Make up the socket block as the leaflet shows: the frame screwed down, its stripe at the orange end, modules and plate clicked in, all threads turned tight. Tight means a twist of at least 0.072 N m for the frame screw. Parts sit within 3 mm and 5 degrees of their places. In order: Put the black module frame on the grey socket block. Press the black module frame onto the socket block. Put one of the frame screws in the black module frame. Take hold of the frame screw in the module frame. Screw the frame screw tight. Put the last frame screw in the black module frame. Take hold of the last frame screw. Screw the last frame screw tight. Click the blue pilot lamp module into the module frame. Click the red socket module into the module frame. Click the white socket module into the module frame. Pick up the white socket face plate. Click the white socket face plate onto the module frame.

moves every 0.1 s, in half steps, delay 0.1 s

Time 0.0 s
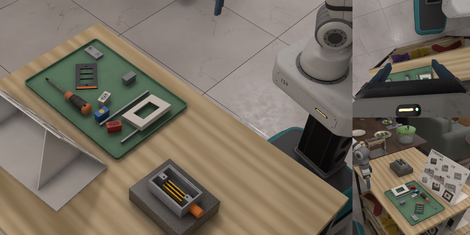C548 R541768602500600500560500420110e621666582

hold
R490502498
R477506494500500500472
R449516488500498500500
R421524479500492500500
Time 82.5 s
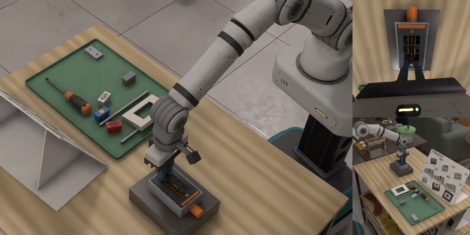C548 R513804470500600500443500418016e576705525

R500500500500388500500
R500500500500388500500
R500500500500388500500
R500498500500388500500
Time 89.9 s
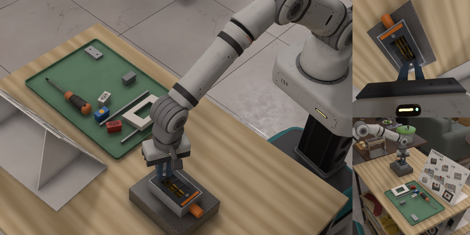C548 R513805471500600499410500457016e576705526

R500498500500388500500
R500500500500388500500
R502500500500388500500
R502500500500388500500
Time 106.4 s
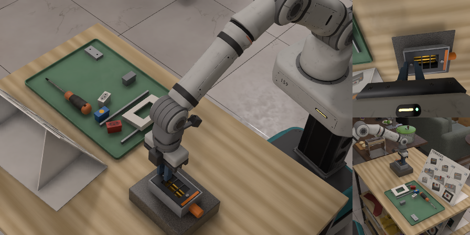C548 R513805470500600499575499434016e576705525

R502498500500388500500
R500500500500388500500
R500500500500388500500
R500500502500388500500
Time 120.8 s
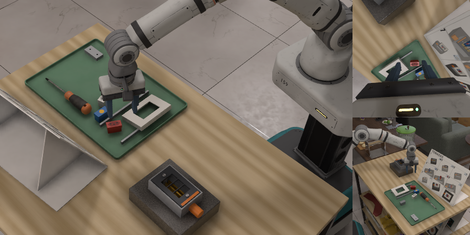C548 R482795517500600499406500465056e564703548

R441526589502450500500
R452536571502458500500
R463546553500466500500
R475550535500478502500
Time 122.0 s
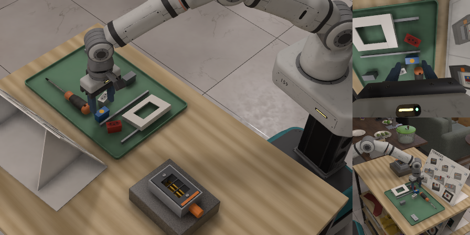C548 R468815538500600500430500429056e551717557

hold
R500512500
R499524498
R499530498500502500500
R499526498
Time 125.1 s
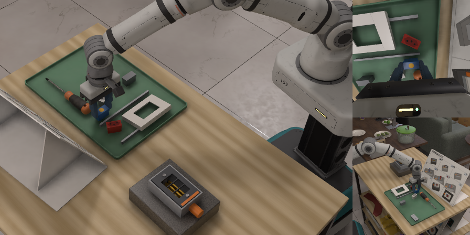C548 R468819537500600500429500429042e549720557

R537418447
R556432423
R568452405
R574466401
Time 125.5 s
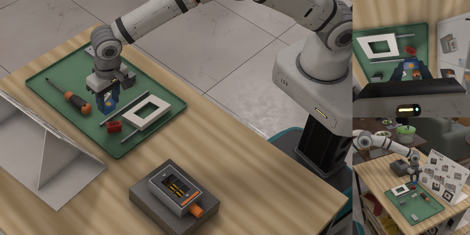C548 R475803527500600500429500429042e557709553

R574476399500502500500
R574478399
R574478399
R574478399
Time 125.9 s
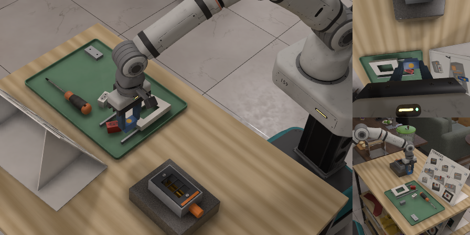C548 R491797505500600500429500430042e568701543

R576480397
R574480397
R574480401498502500500
R570484406
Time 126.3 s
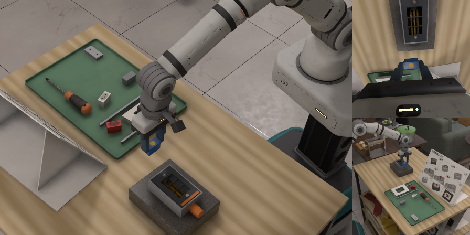C548 R507793483500600500429500430042e576699534

R562490416
R550498428
R540508446
R530516462
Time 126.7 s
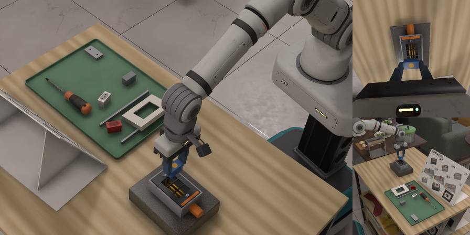C548 R520791465500600500428500431042e583699526

R516520477
R507522489
R502518499
R500512500
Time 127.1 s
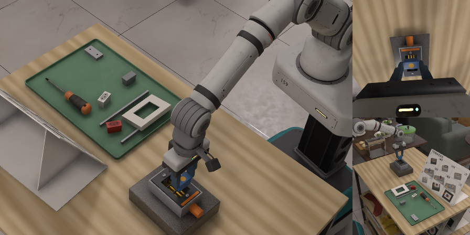C548 R524795459500600500428500431042e584702522

R500506500
hold
hold
hold
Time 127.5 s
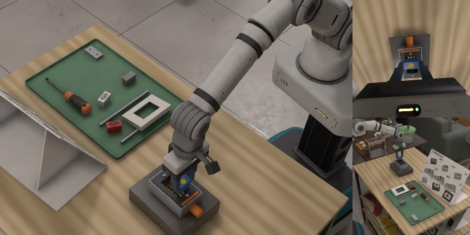C548 R524797459500600499428500431042e583702522

R500502500
R500508500
R500510502
R501512502
R502512500
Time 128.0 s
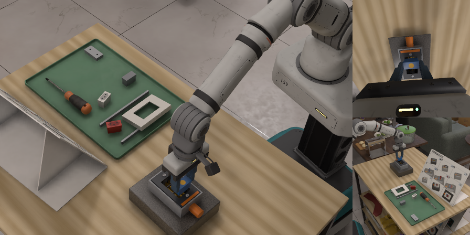C548 R524798459500600499428500431042e583703521

R500510500
R500510500
R500508500
R500508500
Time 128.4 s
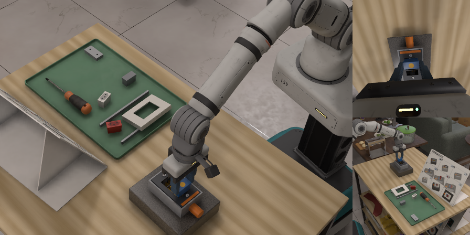C548 R524800459500600499428500431042e583703521

R500508500
R500510500
R500514500
R500516500
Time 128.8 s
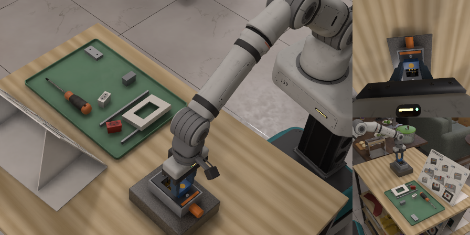C548 R524802459500600499428499431042e582704520

R500516500
R500514500
R500518500
R500522500
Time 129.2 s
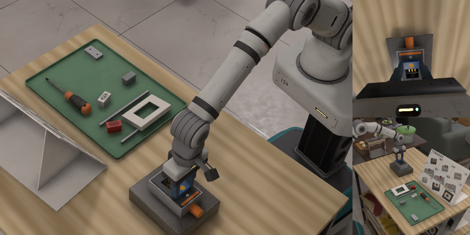C548 R524804459500600499428499431042e582705520

R500524500
R500520500
hold
R500512500
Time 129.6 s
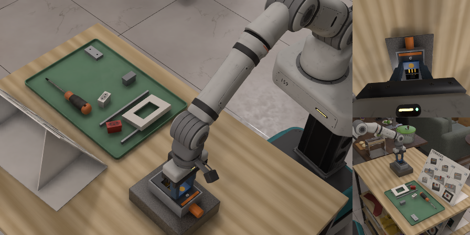C548 R524805459500600499428499431042e582705520

R500508500
R500502500
R502498500
R501496502
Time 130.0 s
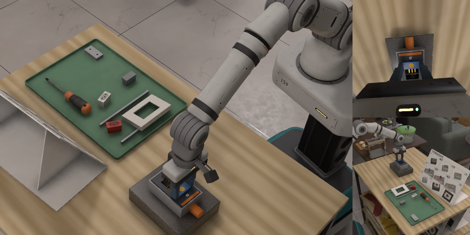C548 R524805459500600499428500431042e582705520

hold
hold
R502498500
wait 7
R500498500500500500513
hold
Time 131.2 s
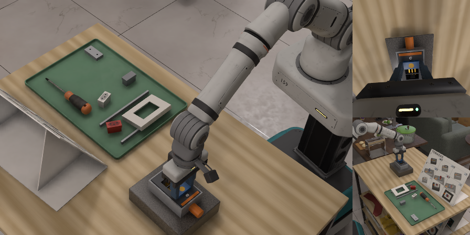C548 R524805459500600499428499431042e582705520

hold
hold
hold
hold
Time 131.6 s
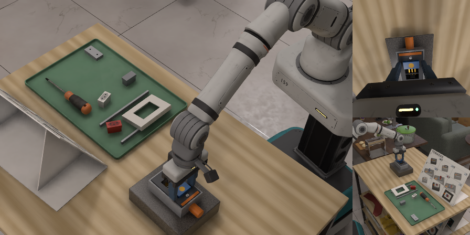C548 R524805459500600499428499431055e582705520

R502498500
R501482502
R497464505
R479446528500504500503
R460442554500508498500
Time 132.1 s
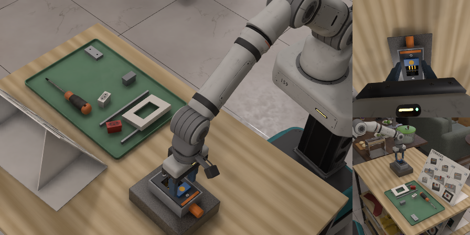C548 R524799460500600499428499431055e583703521

R443458581500514498500
R433482597500518500500
R427500604500522500500
R425508605502524500500
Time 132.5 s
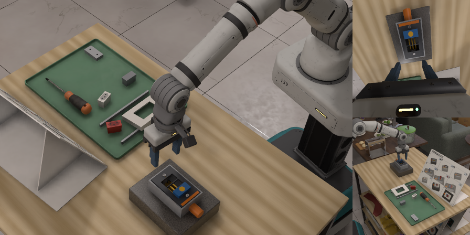C548 R511792478500600499421500439058e579699530

R426510603502524500500
R427510604500522500500
R427510604500522500500
R427514604502522500500
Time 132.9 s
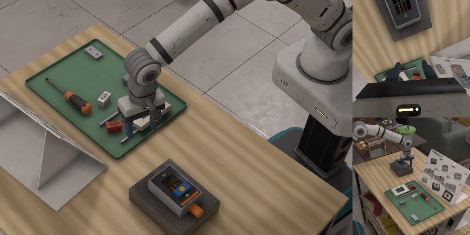C548 R495795500501600499411500454058e571699540

R431524598502522500500
R437534590500522502500
R450544570500518502500
R465552549500512500500
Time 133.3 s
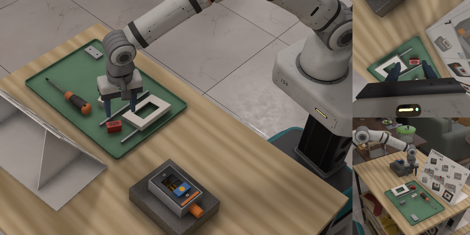C548 R481800520500600499405500469058e562704549

R479554528502506500500
R490548514
R499536504
R500528500
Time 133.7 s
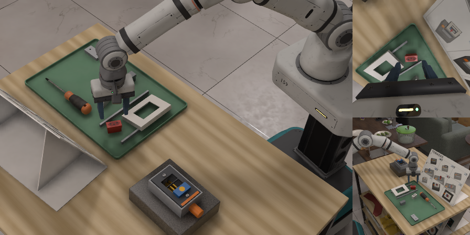C548 R477811526500600500404500473058e557710552

R500520500
R500512500
hold
R500502500
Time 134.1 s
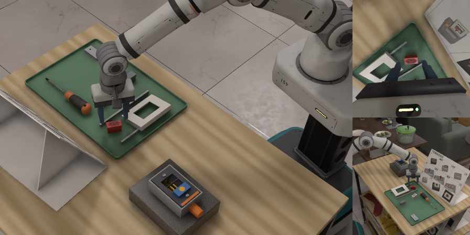C548 R477815526500600500404500473058e555712551

hold
hold
hold
R502510500500502500500
R502524500
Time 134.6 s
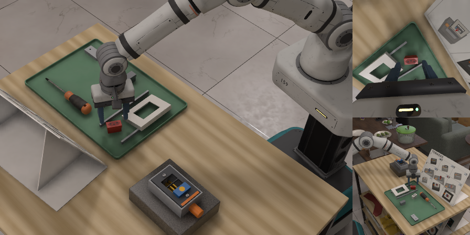C548 R477815526500600500404500473058e555713551

R500528500
R500524500
R500516502
R501512502
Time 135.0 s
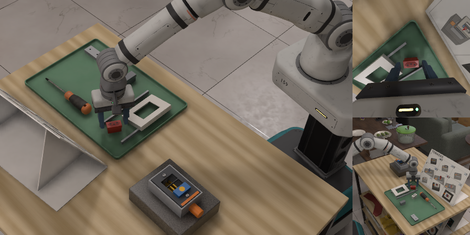C548 R477821526500600500404500474058e554715551

hold
R500502500
R500500500500502500460
R500500500500502500460
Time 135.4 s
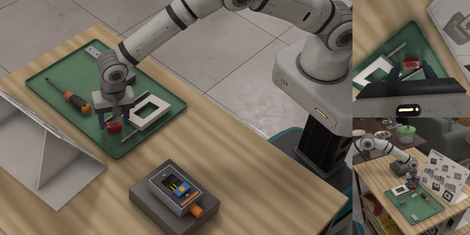C548 R477822526500600500404500474058e554716551

R500500500500500500460
R500500500500500500460
R500500500500500500460
R500500500500500500490
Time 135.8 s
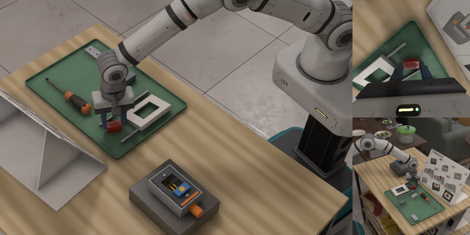C548 R477822526500600500403500474042e553716551

R500500500500500500490
R500500500500500500490
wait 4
R502484500
R502466499500498500500
R503440495500486500500
R507426487500472500500
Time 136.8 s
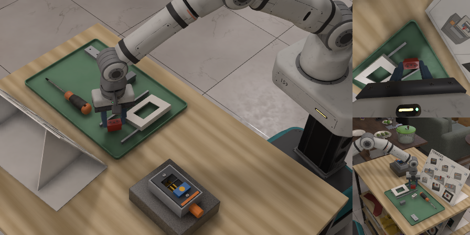C548 R478819526500600500404500474042e554714551

R515432479500454500500
R519448474500440500500
R522462470500434500500
R522470468500432498500
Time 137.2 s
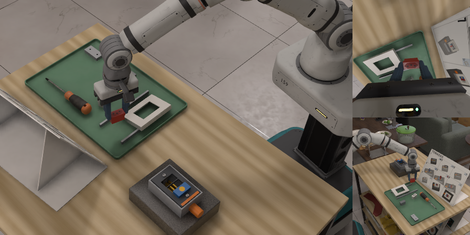C548 R480805522500600500417500445042e560707550

R523474464500432498500
R525480465500432500500
R525482463498432500500
R527484463498432500500
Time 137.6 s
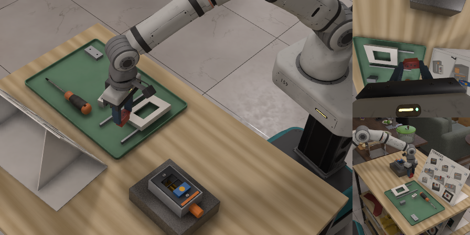C548 R485800515500600500454500411042e564703547

R526488461500432500500
R526488461500430500500
R528488461500430500500
R528490461500432500500
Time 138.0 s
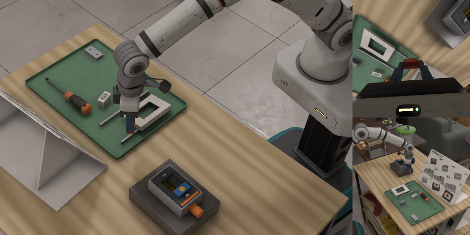C548 R491797506500600500503500400042e567701544

R528492461500432500500
R528492461500432500500
R526492461500432500500
R526492459500432500500
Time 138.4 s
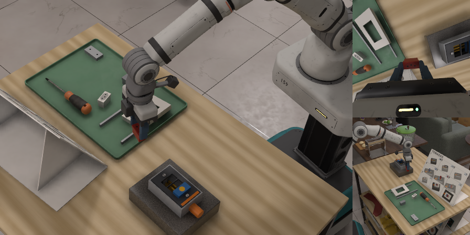C548 R497795498500600500552500414042e571699541

R526492461500432500500
R528490461500432500500
R528490461500430500500
R528492460500430500500
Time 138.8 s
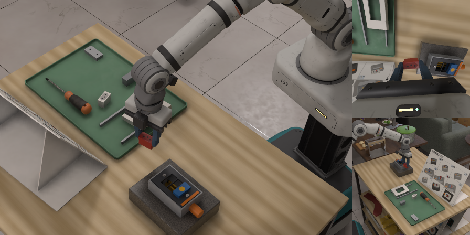C548 R502793489500600499587500451042e574699537

R528492461500432498500
R528492461500432498500
R528492461498432500500
R528494461498432500500
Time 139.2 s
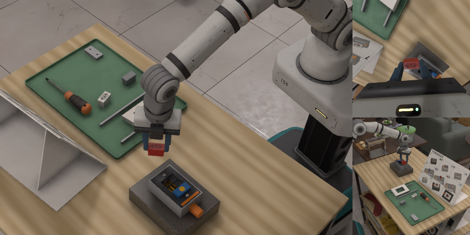C548 R508792481500600500600500500042e577699533

R526494461500432500500
R526496459500434500500
R528498460500444500500
R530502462500456500500
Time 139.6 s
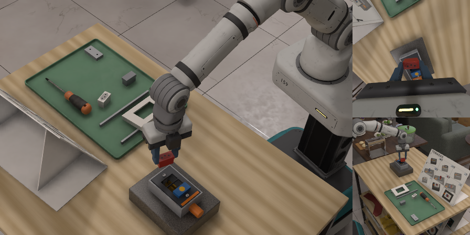C548 R514791472501600499588500548042e580699529

R525508463500470500500
R523514466498480500500
R515520479
R509522490
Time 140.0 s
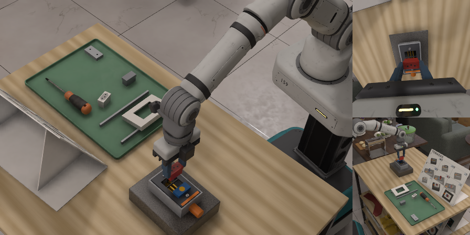C548 R519792464501600499573500568042e582701525

R503518497500500500500
R500512500
R500506502
hold
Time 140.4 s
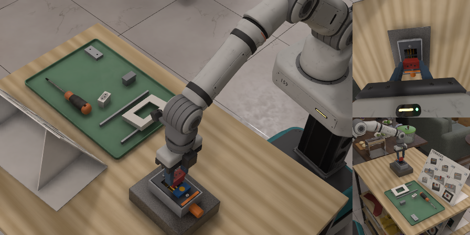C548 R521796463501600499572500569042e581702524

R500500500
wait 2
R500502500
R500506500
R500510502
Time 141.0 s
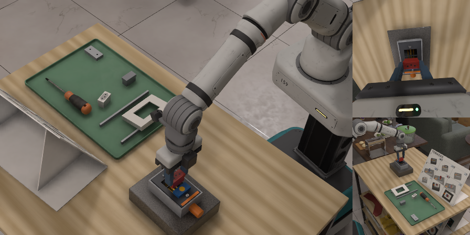C548 R520797463501600499572500569042e581702524

R500512502
R500512500
R500512500
R502510500
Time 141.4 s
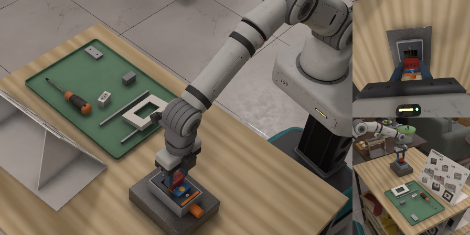C548 R520799463501600499572500569042e581703523

R502508500
R500508500
R500508502
R500510502
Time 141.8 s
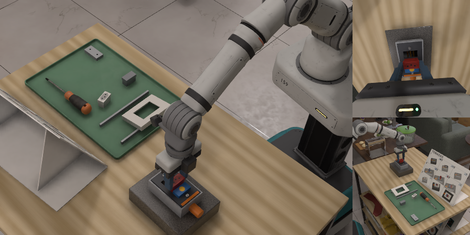C548 R520801463501600499572500569042e580704523

R500512502
R500516502
R500516500
R500514500
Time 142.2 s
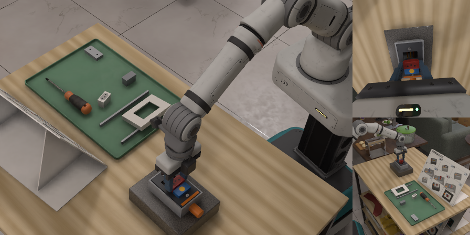C548 R520803463501600499572500569042e580704522

R500518500
R500522500
R500524500
hold
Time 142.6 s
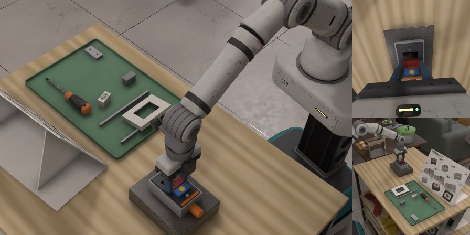C548 R520805463500600499572501569042e580705522

hold
R500514500
R500508500
R500504500
R500498500
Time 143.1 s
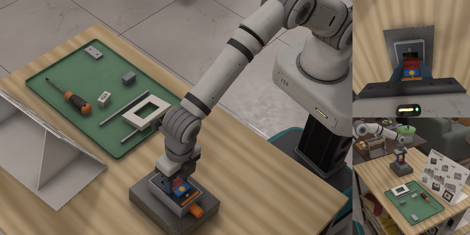C548 R520805463500600499572500569042e580705522

R500496500
R500494500
hold
hold
R500498500
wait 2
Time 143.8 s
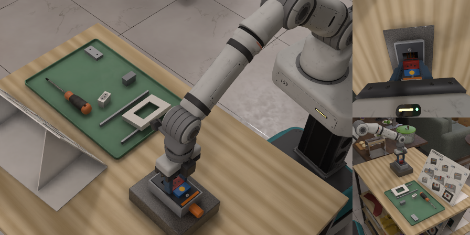C548 R520805463501600499572500569042e580705522

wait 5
R500500500500500500513
hold
hold
hold
R502498500
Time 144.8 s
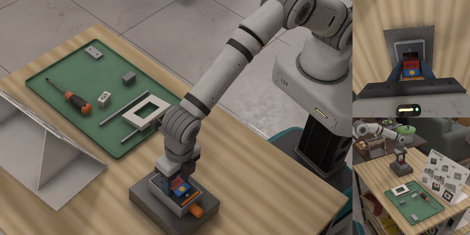C548 R520805463501600499572500569055e580705522

R500484502
R499466504
R486448523
R472440549500498500503
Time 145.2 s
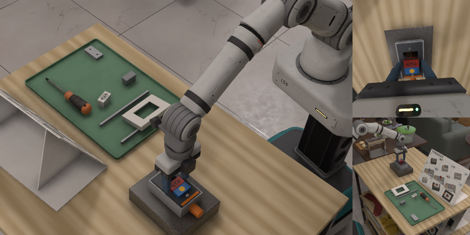C548 R520801463501600499572500569055e580704523

R454454577500494500500
R445476598500490500500
R439494607500488500500
R439502607502488500500
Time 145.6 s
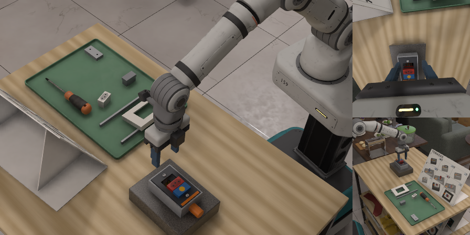C548 R512792478501600499569500572058e579698532

R439506607502488500500
R439508607500488500500
R437508608500490500500
R439508607502490500500
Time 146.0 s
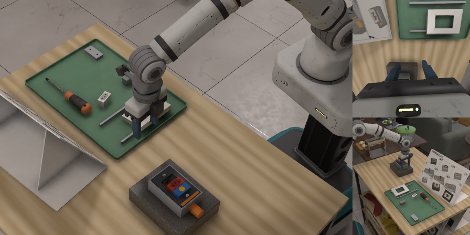C548 R499793501501600499563500578058e573697543

R440508605501488502500
R437508606500488502500
R437510608500488500500
R439512607502488500500
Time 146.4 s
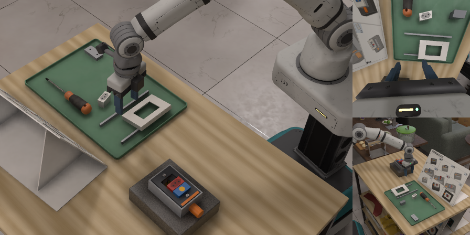C548 R485795524500600499556501583058e566699553

R443520599502488500500
R449532591500490500500
R460546571500494500500
R472552549501496502500
